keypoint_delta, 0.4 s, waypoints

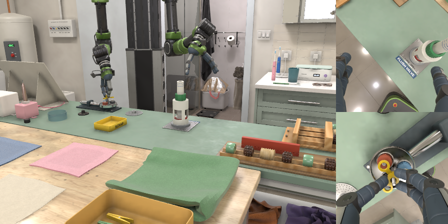R -344 376 1638, -3 100 2, -53 -3 85, 9, tips 0 -14 144, 12 12 146, -12 13 146. L 156 226 1441, 15 87 -47, -95 0 -30, 126, tips 0 75 145, 12 -74 147, -12 -74 147. Base. Camera 465, -1 28 96, 100 2 0

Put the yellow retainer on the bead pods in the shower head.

R500511500495500508505500493t500506497i500495498m500495498 B500500500
